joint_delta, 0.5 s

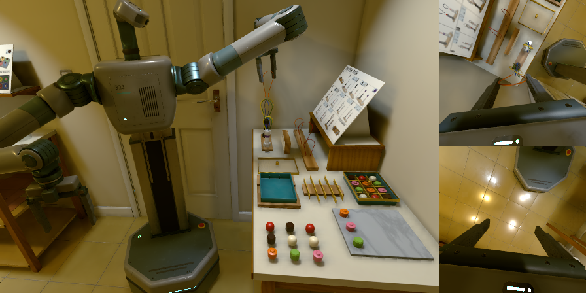R joints 61 50 -68 128 -106 100 -107, 465 -236 78, 0 0 -100, 0 100 0, 128. L joints 139 54 38 117 -111 -89 14, -118 642 353, 4 11 -99, 30 -95 -9, 73. Torso joints 730. Base. Camera 1152 160 635, -88 14 -45, 18 98 -6

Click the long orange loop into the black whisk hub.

L508539601555592578448490 B500500500
